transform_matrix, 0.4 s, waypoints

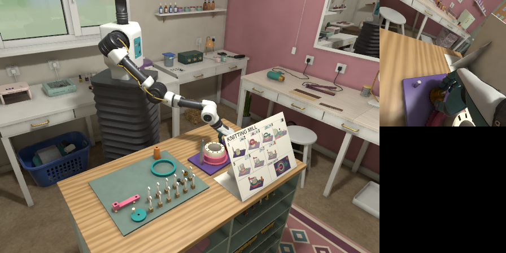R 644 -161 852, 3 0 -100, 97 23 3, 34, tips 15 22 124, 21 71 125, 4 71 125, -12 71 121, -27 73 109. Base. Camera 749 -1390 1672, -22 84 -51, 96 26 2
matrix: -0.225 0.974 0.030 0.644 0.974 0.225 0.003 -0.161 -0.004 0.030 -1.000 0.852; gripper: 0.034; thumb: 0.015 0.022 0.124; index: 0.021 0.071 0.125; middle: 0.004 0.071 0.125; ring: -0.012 0.071 0.121; little: -0.027 0.073 0.109
base: 0.000 0.000 0.000

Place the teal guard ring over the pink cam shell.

matrix: -0.226 0.974 0.030 0.644 0.974 0.226 0.003 -0.161 -0.004 0.030 -1.000 0.896; thumb: 0.016 0.022 0.124
